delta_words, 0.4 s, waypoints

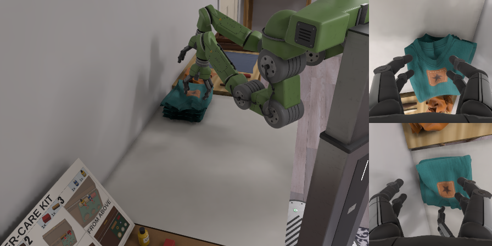R 3 710 1519, -30 95 6, 87 30 -39, 110, tips 18 -63 147, 18 63 147, -18 62 147, -18 -63 147. L 14 780 1365, -20 98 6, -93 -21 30, 73, tips 19 45 147, 18 -44 147, -18 -44 147, -18 44 147. Base. Camera 916, -3 57 82, 100 5 0

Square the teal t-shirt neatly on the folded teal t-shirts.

R right 0 open 1t500500500i500501500m500500500r500500500 L left 15 down 1 away 3 tipnear 1 ccw 1 tipright 4 open 8t500503500i500496500m500496500r500504500 B500500500
